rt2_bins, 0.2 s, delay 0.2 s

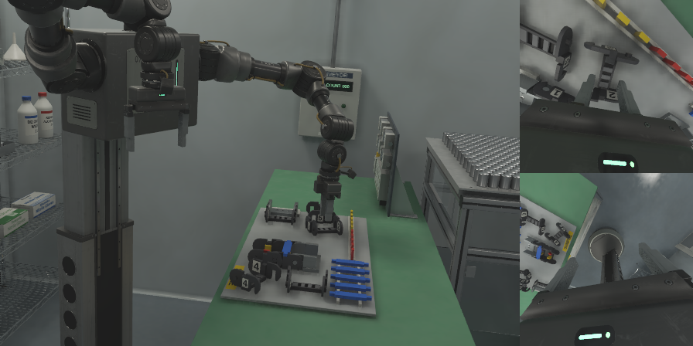R 390 -260 408, 0 0 -100, -33 -94 0, 110. L 431 479 72, 0 0 -100, 74 -68 0, 40. Base. Camera 1267 -1162 687, -54 80 -26, 82 57 6

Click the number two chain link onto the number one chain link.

0 128 128 128 128 128 128 0 128 128 116 128 128 128 162 128 128 128
